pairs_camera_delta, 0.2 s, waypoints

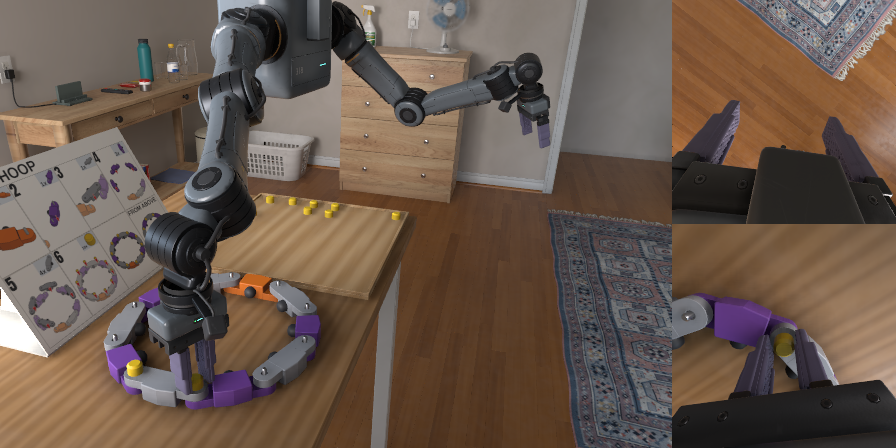R -199 216 788, -2 92 40, -69 28 -67, 26. L 581 -256 1623, 29 80 53, 18 50 -85, 94. Base. Camera 561, 2 -92 -40

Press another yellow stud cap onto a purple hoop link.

R: position x=+0 y=+0 z=+1 grip=+7 | L: position x=+0 y=+0 z=+0 | base forward=+0 left=+0 turn_left=+0.0
